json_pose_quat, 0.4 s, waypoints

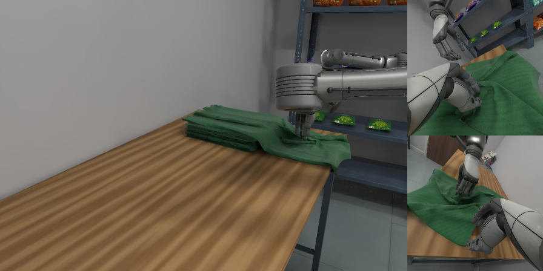R 619 -264 94, 1 4 -100, 28 96 4, 41, tips 14 22 134, 25 79 135, 6 80 135, -11 81 132. L 554 -79 49, 2 -4 -100, -37 93 -4, 12, tips 16 -37 135, 25 -65 135, 7 -65 135, -11 -65 132. Base. Camera 234 1051 475, 53 -76 -36, -82 -57 0
{"right": {"position": [0.619, -0.264, 0.094], "rotation": [0.003, 0.143, 0.989, 0.020], "gripper": 0.041, "thumb": [0.014, 0.022, 0.134], "index": [0.025, 0.079, 0.135], "middle": [0.006, 0.080, 0.135], "ring": [-0.011, 0.081, 0.132]}, "left": {"position": [0.554, -0.079, 0.049], "rotation": [0.005, -0.186, 0.982, -0.019], "gripper": 0.012, "thumb": [0.016, -0.037, 0.135], "index": [0.025, -0.065, 0.135], "middle": [0.007, -0.065, 0.135], "ring": [-0.011, -0.065, 0.132]}, "base": [0.000, 0.000, 0.000]}

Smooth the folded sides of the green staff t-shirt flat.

{"right": {"position": [0.619, -0.265, 0.094], "gripper": 0.042}, "left": {"position": [0.538, -0.109, 0.048], "rotation": [0.004, -0.186, 0.982, -0.019], "thumb": [0.016, -0.037, 0.134], "index": [0.025, -0.065, 0.136]}}
